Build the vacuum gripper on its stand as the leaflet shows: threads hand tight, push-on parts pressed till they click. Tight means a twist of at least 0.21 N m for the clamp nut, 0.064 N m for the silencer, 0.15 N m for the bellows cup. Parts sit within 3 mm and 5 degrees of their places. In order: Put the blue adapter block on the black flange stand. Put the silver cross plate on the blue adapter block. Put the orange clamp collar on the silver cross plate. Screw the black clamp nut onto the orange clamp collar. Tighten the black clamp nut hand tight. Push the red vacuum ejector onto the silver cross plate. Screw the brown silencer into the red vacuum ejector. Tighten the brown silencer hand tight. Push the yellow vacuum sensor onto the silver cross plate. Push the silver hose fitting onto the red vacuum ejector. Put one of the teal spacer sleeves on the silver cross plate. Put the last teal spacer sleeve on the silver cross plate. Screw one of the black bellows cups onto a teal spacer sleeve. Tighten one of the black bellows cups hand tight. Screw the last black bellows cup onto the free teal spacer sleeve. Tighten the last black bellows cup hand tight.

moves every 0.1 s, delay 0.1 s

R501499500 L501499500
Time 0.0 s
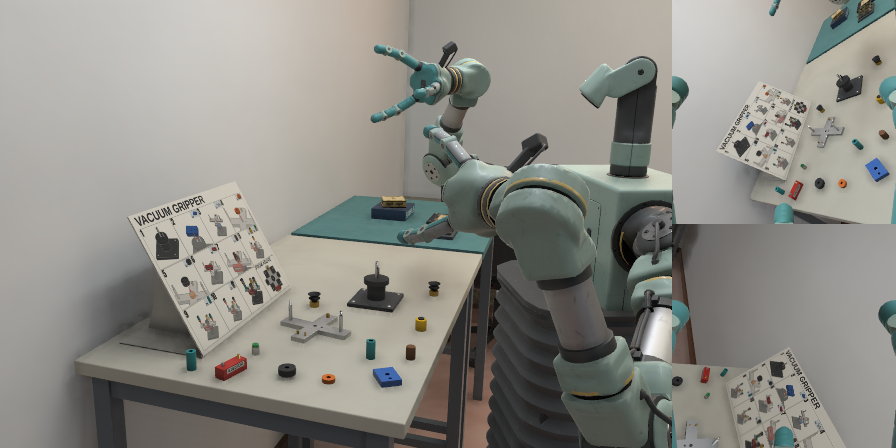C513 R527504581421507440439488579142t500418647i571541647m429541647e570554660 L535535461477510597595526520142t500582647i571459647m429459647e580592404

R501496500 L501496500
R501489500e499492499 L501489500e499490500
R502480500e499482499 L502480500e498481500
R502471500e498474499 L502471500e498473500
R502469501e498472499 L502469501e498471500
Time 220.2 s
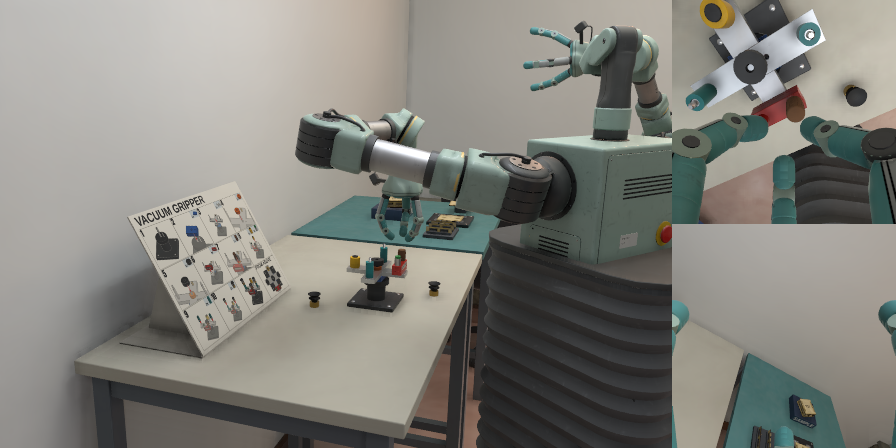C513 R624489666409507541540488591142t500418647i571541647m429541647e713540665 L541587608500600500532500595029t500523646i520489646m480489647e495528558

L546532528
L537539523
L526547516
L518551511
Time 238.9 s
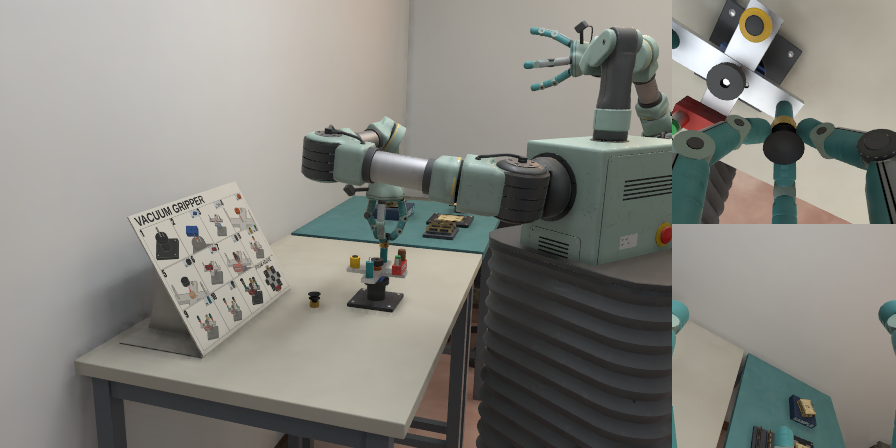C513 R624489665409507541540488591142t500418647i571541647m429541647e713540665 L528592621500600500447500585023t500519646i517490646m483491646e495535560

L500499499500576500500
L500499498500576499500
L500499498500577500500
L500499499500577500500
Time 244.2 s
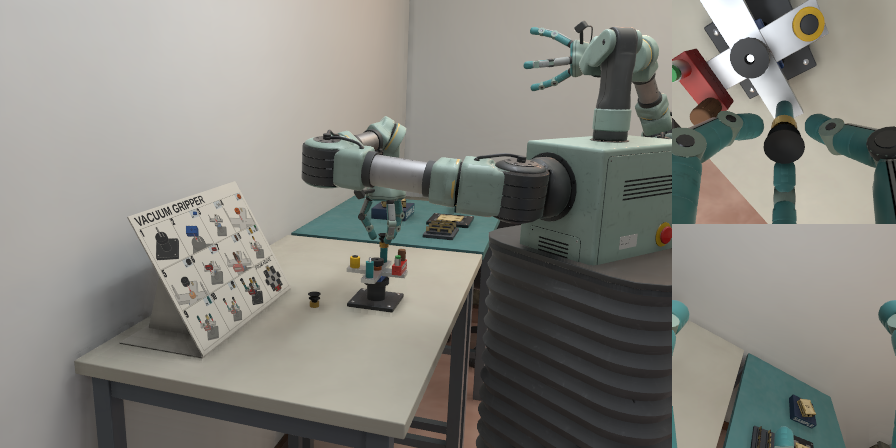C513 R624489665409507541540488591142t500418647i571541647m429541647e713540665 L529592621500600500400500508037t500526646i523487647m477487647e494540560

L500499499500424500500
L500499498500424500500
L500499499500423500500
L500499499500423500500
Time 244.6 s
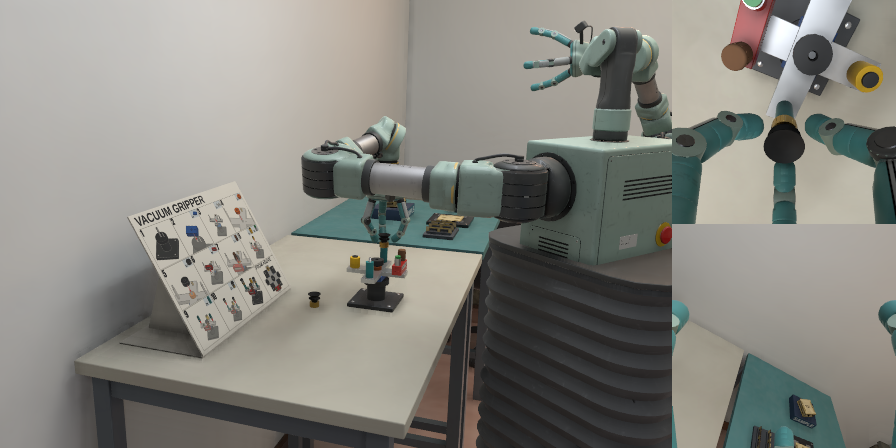C513 R624489665409507541540488591142t500418647i571541647m429541647e713540665 L529592621500600500429500429037t500526646i523487647m477487647e494546561

L500499499500423500500
L500499499500436500500
L500499498500459500500
hold
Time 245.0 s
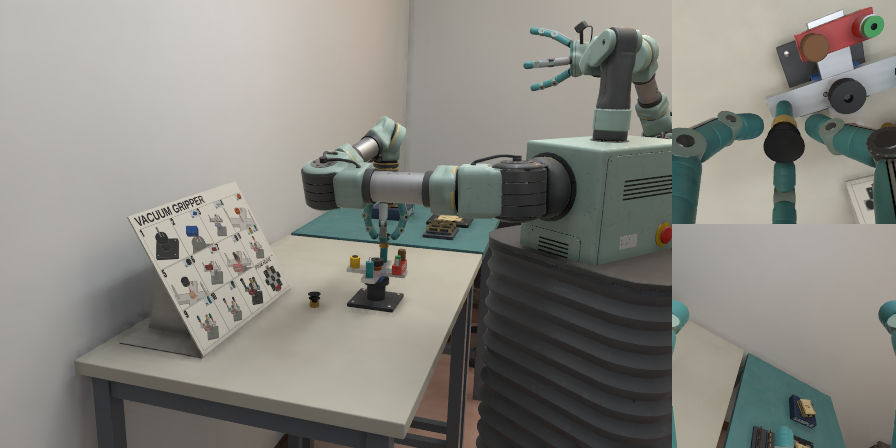C513 R624489665409507541540488591142t500418647i571541647m429541647e713540665 L528592621500600500492500400037t500526646i523487647m477487647e495550562

hold
hold
hold
Lt500496500i496502500m505502499
hold
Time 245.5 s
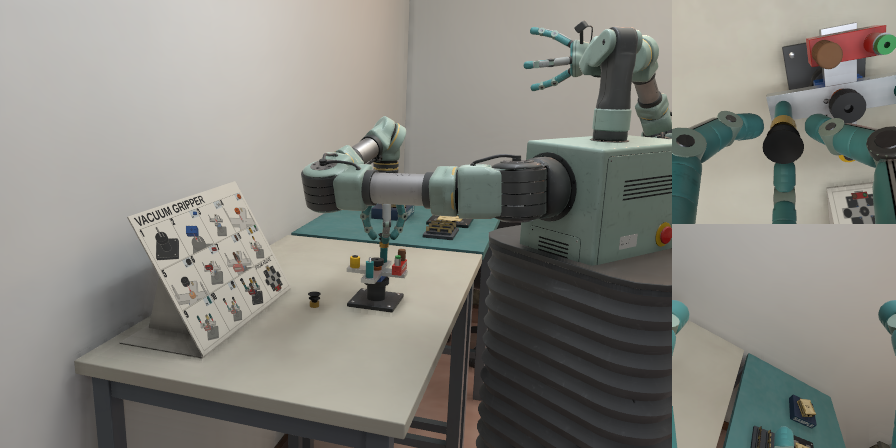C513 R624489665409507541540488591142t500418647i571541647m429541647e713540665 L528592621500600500501500400037t500526646i523487647m477487647e495551562

Lt500496500i496502500m505502500
Lt500496500i496503500m504502500
Lt500496500i495503500m504502500
Lt500496500i500500499m500501500
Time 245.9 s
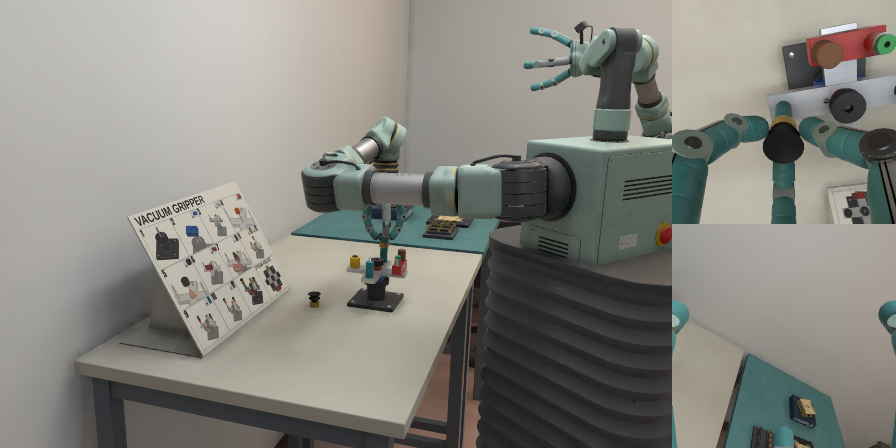C513 R624489665409507541540488591142t500418647i571541647m429541647e713540665 L528592621500600500501500400027t500521646i519489647m482489647e495551562

Lt500497499i495503498m505503498
Lt500493496i489506494m511507494
Lt500488494i483510491m517510491
Li482510491m517510491
Li483509491
L501499499
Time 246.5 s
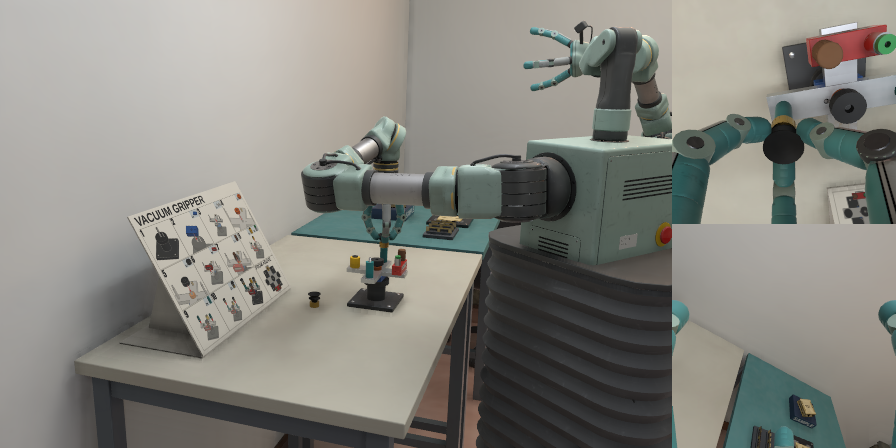C513 R624489665409507541540488591142t500418647i571541647m429541647e713540665 L528592621500600500501500400023t500519646i517491646m483490646e495551562

L500500499500504500500
L500500499500524500500
L500500499500548500500
L500500499500566500500
L500499499500573500500
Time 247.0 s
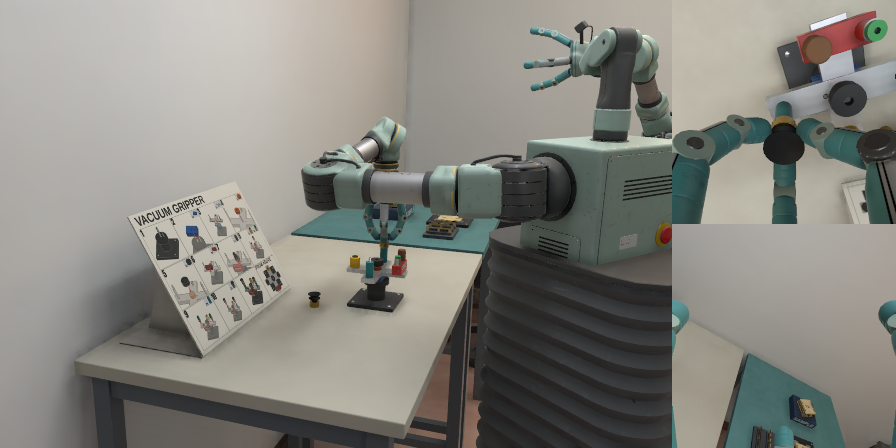C513 R624489665409507541540488591142t500418647i571541647m429541647e713540665 L529592621500600500470500404023t500520646i517490646m483491646e494548562

L500499499500575500500
L500500499500576500500i485509492m517508491
L500500499501577500500
L500499499500577499500
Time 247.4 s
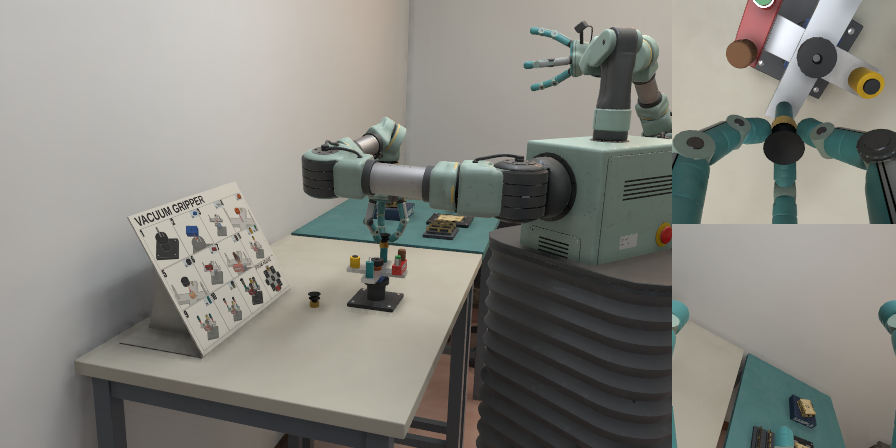C513 R624489665409507541540488591142t500418647i571541647m429541647e713540665 L529593621500600500414500449023t500520646i517490646m483491646e494544561

L500499499500576499500
L500500499500576500500
L500499499501576500500
L500499498501577500500
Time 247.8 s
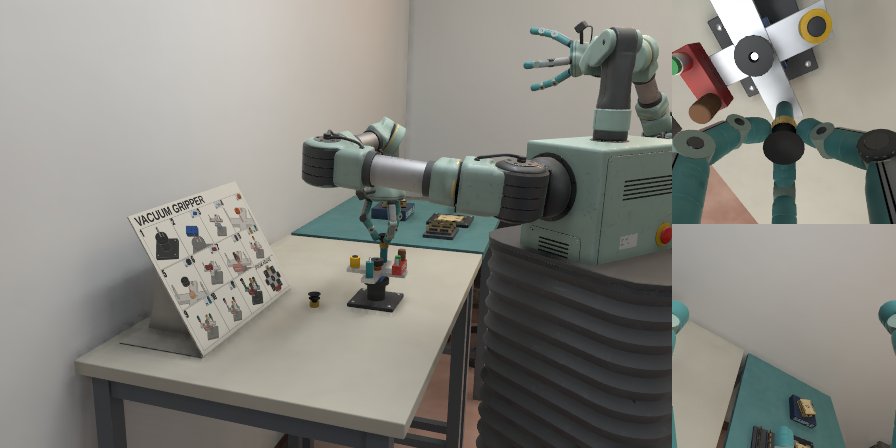C513 R624489665409507541540488591142t500418647i571541647m429541647e713540665 L528593621500600500406500533023t500519646i517491646m483491646e494538560

L500500499500577500500
L500500499500577500500
L500500499500576500500
L500499499500576500500
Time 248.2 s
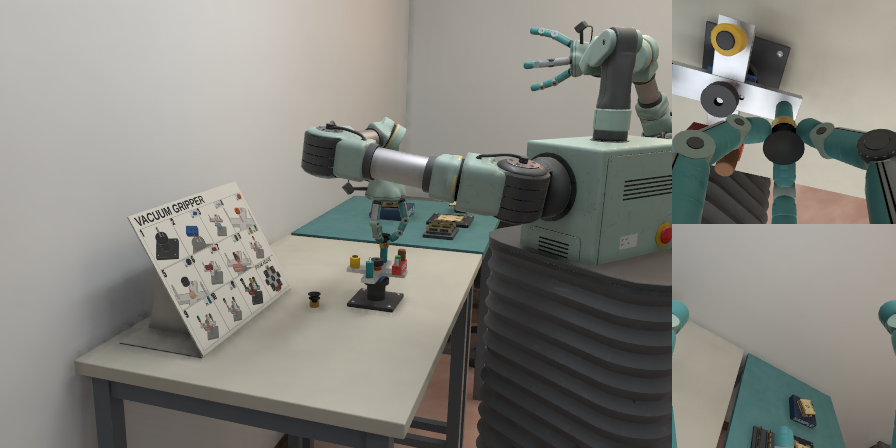C513 R624489665409507541540488591142t500418647i571541647m429541647e713540665 L529593621500600500475500597023t500519646i517490646m483491646e495533559

L500499499500576500500
L500500499500577500500
L500500499500577500500m517507492
L500500498500577500500
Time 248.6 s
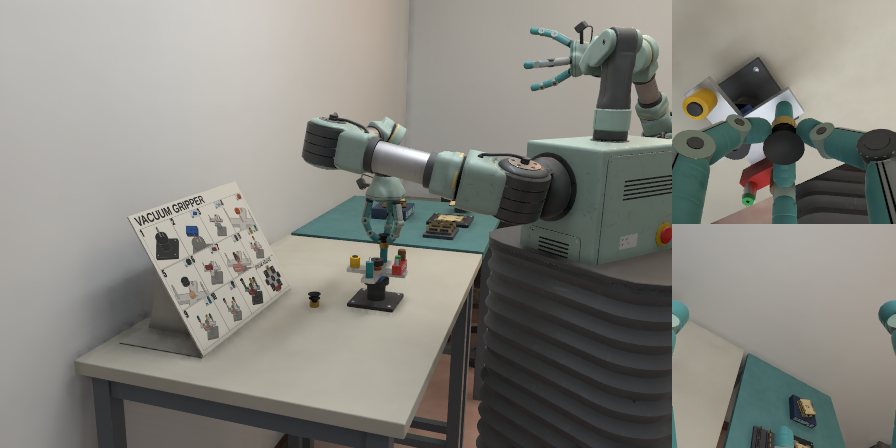C513 R624489665409507541540488591142t500418647i571541647m429541647e713540665 L529593621500600500548500588023t500519646i517490646m483490646e495529559

L500499498500576500500
L500500499500576500500
L500500499500576500500
L500500499500577500500
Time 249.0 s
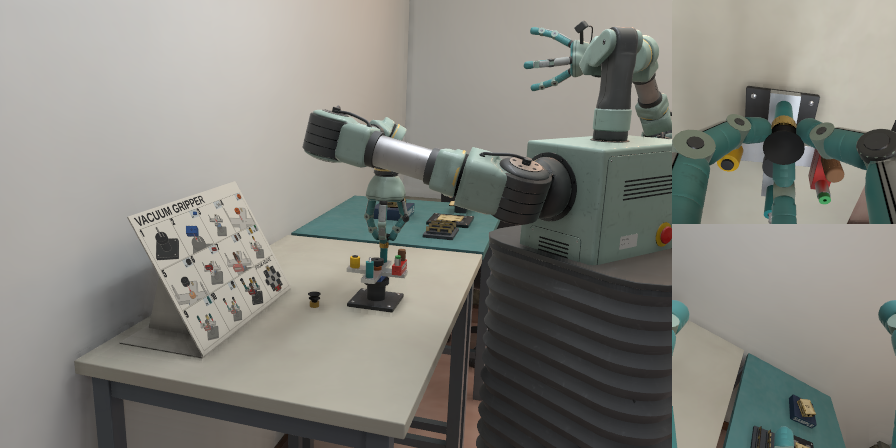C513 R624489665409507541540488591142t500418647i571541647m429541647e713540665 L529593621500600500600500509023t500519646i517490646m483490646e496525559

L500500499500577500500
L500500499500577500500
L500500499500576500500
L500500499500572500500
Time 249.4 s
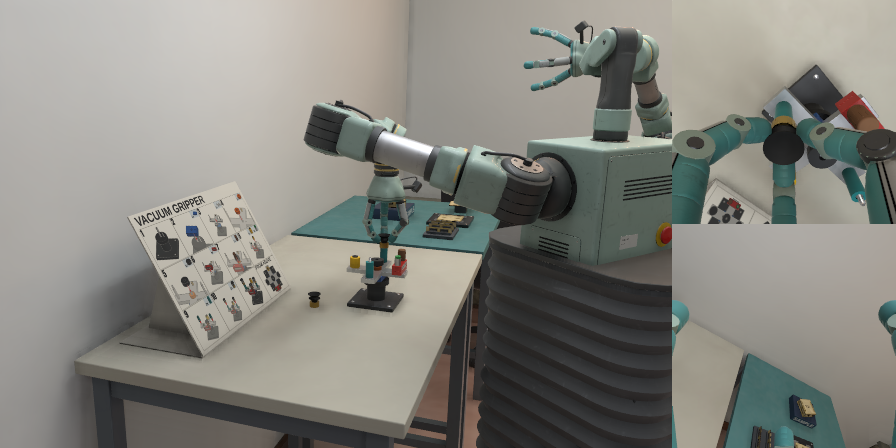C513 R624489665409507541540488591142t500418647i571541647m429541647e713540665 L529593621500600500579500438023t500519646i517490646m483490646e497523559

L500500499500552500500
L500500499500530500500
hold
hold
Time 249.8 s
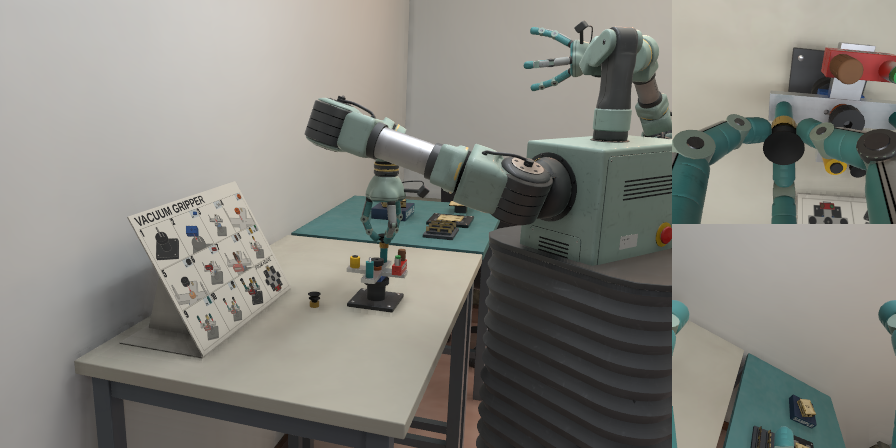C513 R624489665409507541540488591142t500418647i571541647m429541647e713540665 L529593621500600500525500403023t500519646i517490646m483490646e498521559

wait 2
Lt500494497i492504496m509504496
L500499499500499500500t500501500i499500500m501500500
Lt500501500i501499500m499499500
Lt500502500i502499500m498499500
Lt500503500i503498500m497498500
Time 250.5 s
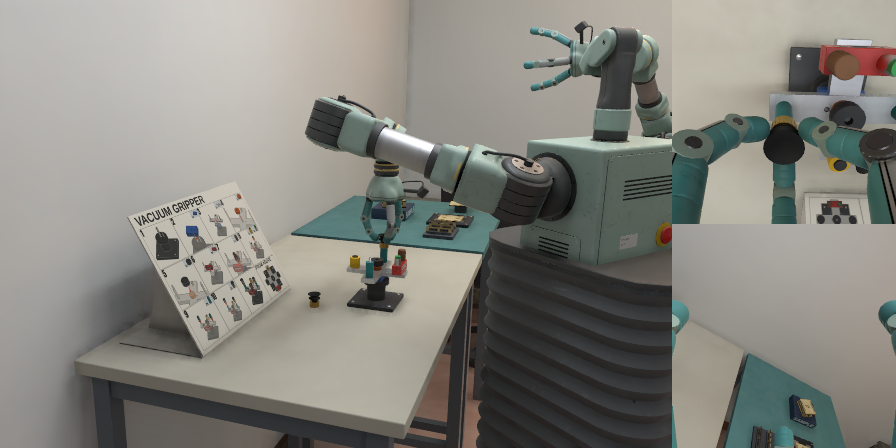C513 R624489665409507541540488591142t500418647i571541647m429541647e713540665 L529593621500600500522500402027t500522646i519489646m481489646e498521559

Lt500503500i503498500m497498500
hold
Lt500502500i502499500m498499500
L500499499500487500500
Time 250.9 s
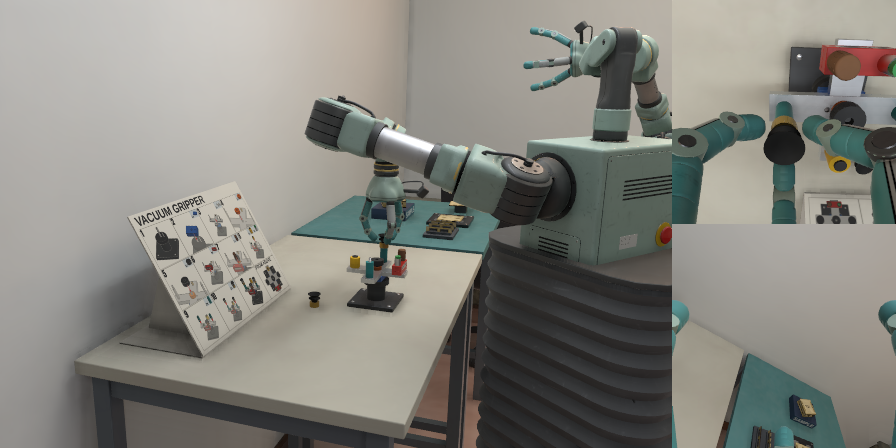C513 R624489665409507541540488591142t500418647i571541647m429541647e713540665 L529593621500600500522500402034t500525646i522488646m478487647e498521559

L500499499500464500500t500502500i501499500
L500499499500442500500
L500499498500429500500
L500499498500425500500
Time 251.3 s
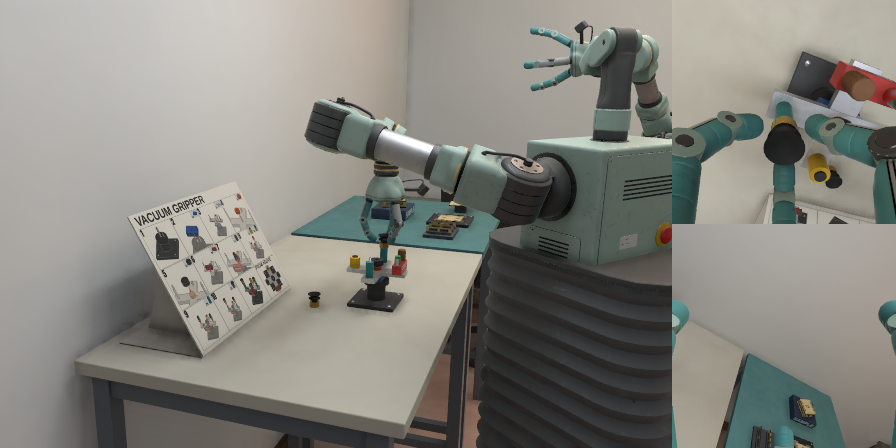C513 R624489665409507541540488591142t500418647i571541647m429541647e713540665 L529593621500600500567500426037t500527646i523487646m477487647e497522559

L500498498500424500500
L500498499500424500500
L500498499500423500500
L500499499500423501500
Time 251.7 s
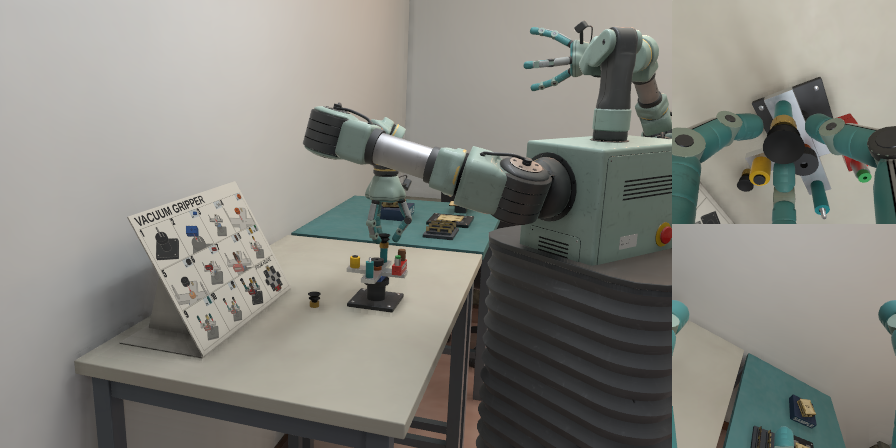C513 R624489665409507541540488591142t500418647i571541647m429541647e713540665 L528593621500600500600500492037t500527646i523487646m477487647e496525559

L500499499500423501500
L500499499500424501500
L501498499501424500500
L501499498500424500500
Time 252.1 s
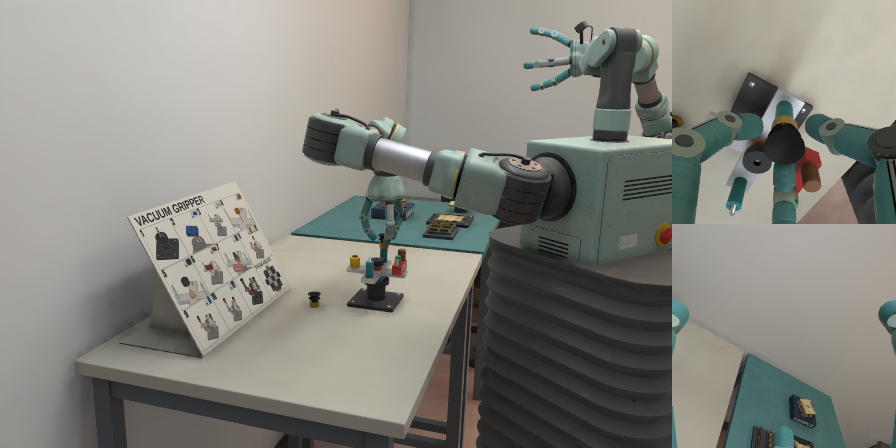C513 R624489665409507541540488591142t500418647i571541647m429541647e713540665 L528593621500600500562500578037t500527646i523487646m477487647e496529559

L500499498500423500500
L500499498500423500500
L500499499500423501500
L500499499500424501500
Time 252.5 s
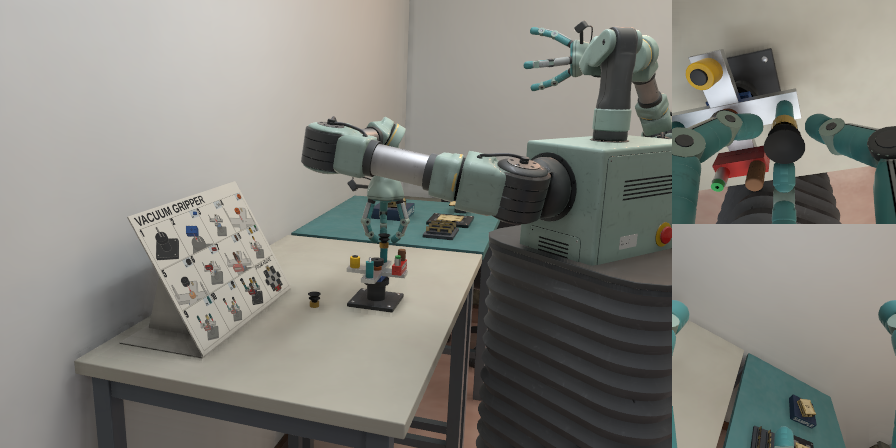C513 R624489665409507541540488591142t500418647i571541647m429541647e713540665 L528593621500600500491500600037t500527646i523487646m477487647e495532559

L500499499500424500500
L500499499500424500500
L500499499500423500500
L500499499500423500500
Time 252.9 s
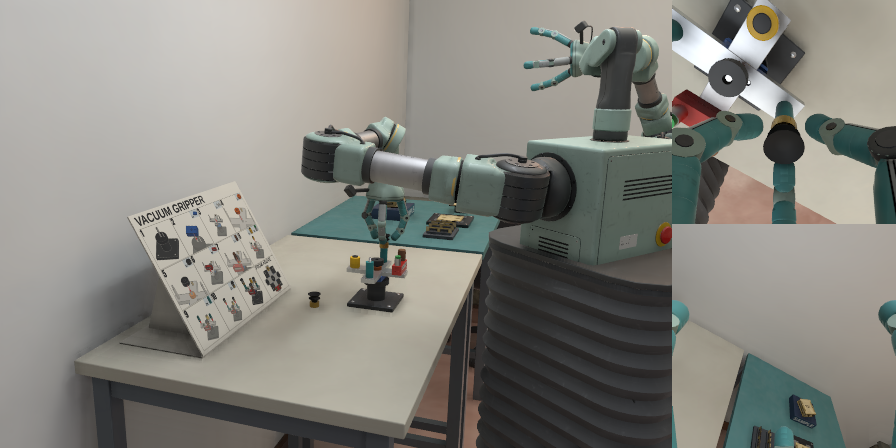C513 R624489665409507541540488591142t500418647i571541647m429541647e713540665 L528593621500600500418500558037t500527646i523487646m477487647e494536560

L501499499500423500500
L501499499500424500500
L501499498500424500500
L500499498500424500500
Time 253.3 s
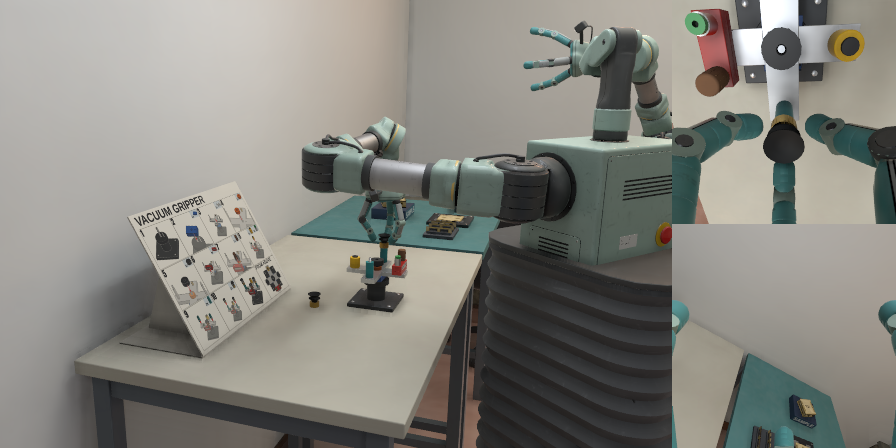C513 R624489665409507541540488591142t500418647i571541647m429541647e713540665 L529593621500600500403500475037t500527646i523487646m477487647e494541560

L500499499500424500500
L500499499500423500500
L500499499499423500500
L500499498499436500500
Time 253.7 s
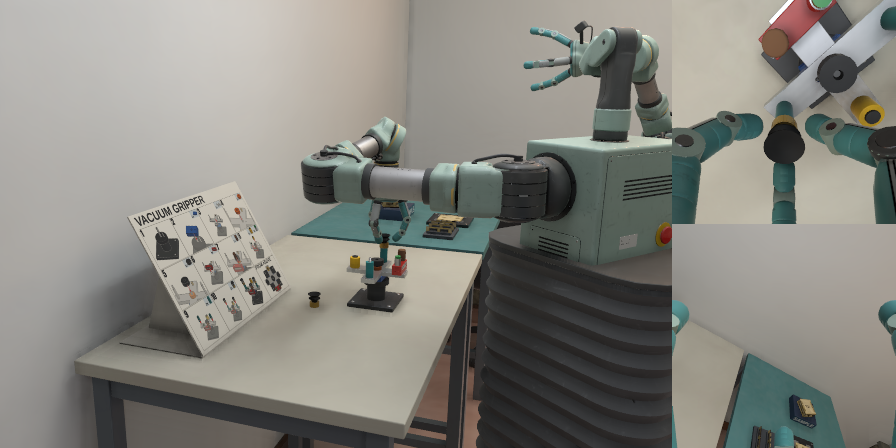C513 R624489665409507541540488591142t500418647i571541647m429541647e713540665 L528593621500600500467500406037t500527646i523487646m477487647e494548561

L500499499500460500500
hold
hold
L501499498500499500500
